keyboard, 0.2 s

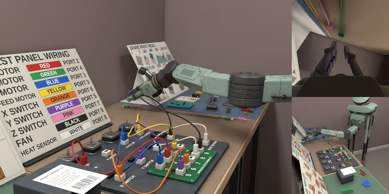R -58 293 1330, -68 50 53, -43 31 -85, 21. Base. Camera 1199, 0 22 98, 100 0 0

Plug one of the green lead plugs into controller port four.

> a3 f6 w4
